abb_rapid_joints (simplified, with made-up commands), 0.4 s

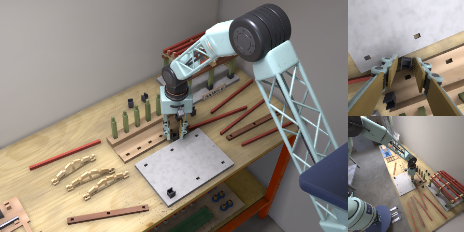R joints -3 41 104 0 35 34, 798 43 28, 0 0 -100, 52 86 0, 39. Torso joints 118. Base. Camera -61 730 1379, 52 -41 -75, -60 -80 3
MoveAbsJ [-3.2,41.4,103.6,-0.1,35.2,34.5], v10, fine, tool0;
g_MoveTo 39.0;
Set_torso [118.1];
Set_base [0.0,0.0,0.0];

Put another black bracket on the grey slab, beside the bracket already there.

g_MoveTo 0.6;
Set_base [0.1,0.0,0.0];
